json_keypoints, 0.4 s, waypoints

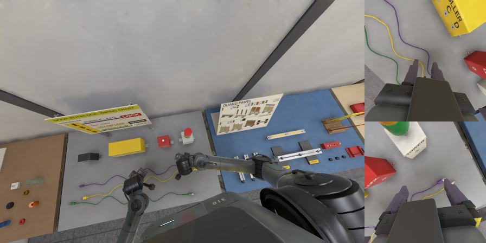R 226 -49 946, 18 -14 -97, -57 -82 1, 94. L 228 249 947, 19 13 -97, 57 -82 0, 36. Base. Camera 209 -17 1761, 30 -10 -95, -33 -94 0
{"right": {"points": [204.5, -33.0, 1062.9, 259.0, -2.6, 945.6, 193.5, -95.9, 946.4]}, "left": {"points": [205.0, 233.8, 1063.6, 243.8, 226.5, 947.0, 211.8, 272.1, 946.8]}, "base": [0.0, 0.0, 0.000]}

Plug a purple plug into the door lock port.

{"right": {"points": [193.0, -38.2, 1037.7, 238.2, -35.2, 920.6, 182.1, -83.4, 921.1]}, "left": {"points": [204.7, 233.7, 1062.9, 243.5, 226.4, 946.2, 211.6, 272.1, 946.1]}, "base": [0.0, -0.1, 0.000]}
